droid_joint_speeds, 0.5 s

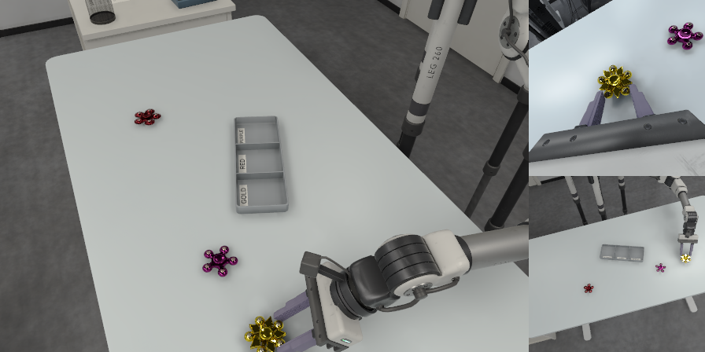R joints -26 72 81 82 100 54 13, 866 -292 30, 29 -62 -73, -91 -42 0, 45. Torso joints 593. Camera 1166 -219 680, -66 -24 -71, -34 94 0

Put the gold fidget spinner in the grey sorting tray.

[-0.08, 0.12, 0.05, 0.58, 0.22, 0.11, -0.61, 0.68, 0.000]
